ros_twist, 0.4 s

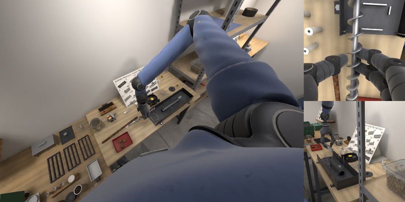R 523 -137 935, -1 1 -100, -98 -22 0, 13, tips 0 -23 176, 15 12 178, -15 12 178. Base. Head -24 55. Camera 124 -35 1728, 52 -23 -82, -41 -91 0

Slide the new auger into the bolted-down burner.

twist: {linear: {x: -0.067, y: -0.101, z: -0.098}, angular: {x: 0.01, y: 0.00, z: 0.02}}
gripper: {position: 0.000}
thumb: {thumb_x: 0.000, thumb_y: 0.000, thumb_z: 0.000}
index: {index_x: 0.000, index_y: 0.000, index_z: 0.000}
middle: {middle_x: 0.000, middle_y: 0.000, middle_z: 0.000}
cmd_vel: {linear: {x: 0.000, y: 0.000}, angular: {z: 0.004}}
head: {pan: 0.00, tilt: 0.00}
